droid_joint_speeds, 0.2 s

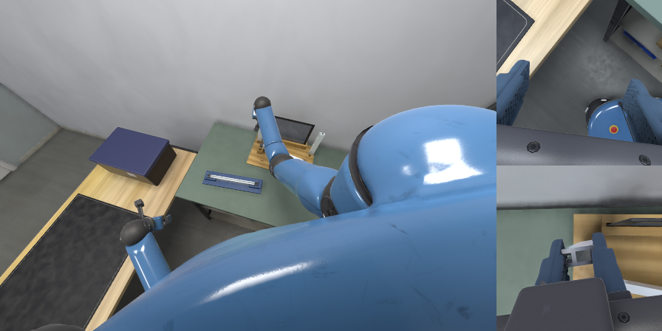R joints 15 33 66 -10 -71 20, 702 -417 1008, 41 -27 -87, -56 -83 0, 27. L joints 8 -18 123 0 -80 158, 409 260 963, 41 6 -91, -21 -96 -16, 94. Torso joints 811. Base. Head -26 60. Camera 91 -30 1720, 45 -22 -87, -44 -90 0

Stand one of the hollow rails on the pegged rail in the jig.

[-0.06, -0.01, 0.48, 0.00, -0.47, -0.03, 1.00, 0.00, 0.00, 0.00, 0.00, 0.00, 0.00, 0.00, 0.000, 0.000, 0.000, 0.00, 0.00, 0.00]
